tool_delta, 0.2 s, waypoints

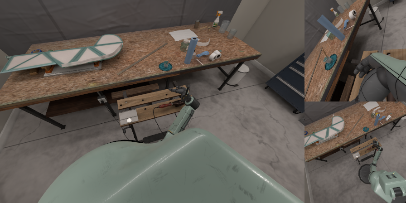R 187 672 585, -69 34 64, 72 44 54, 83, tips 19 5 149, 27 107 150, 5 107 150, -16 108 145. Base. Head -45 56. Camera 1597, 0 83 56, 100 0 0

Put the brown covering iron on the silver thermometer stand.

R495504493502486488501t500500500i500501500m500501500r500501500 B500500500
